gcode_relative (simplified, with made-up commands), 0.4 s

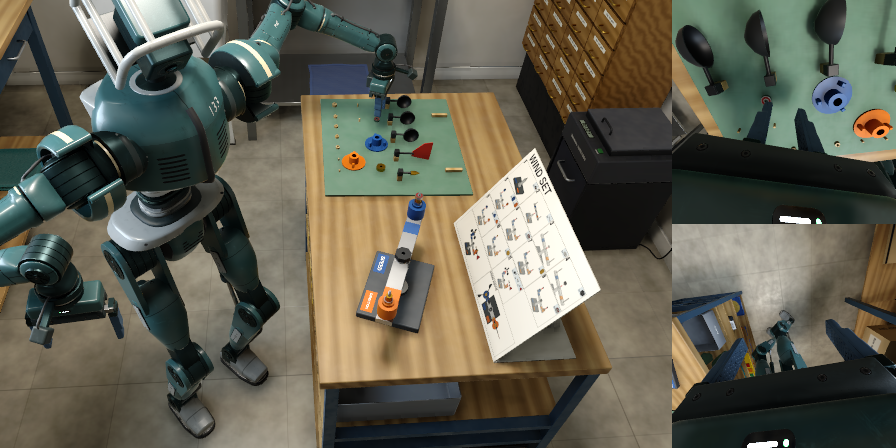R 258 -386 265, 0 -1 -100, -62 -78 0, 110. L 93 700 77, 2 0 -100, 36 -93 0, 33. Base. Camera 931 -548 1182, -42 53 -74, 76 65 4

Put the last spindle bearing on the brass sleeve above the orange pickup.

T2 G91 G1 X-19.5 Y17.8 Z-19.7 A0.1 B0.2 C0.0 S32.7
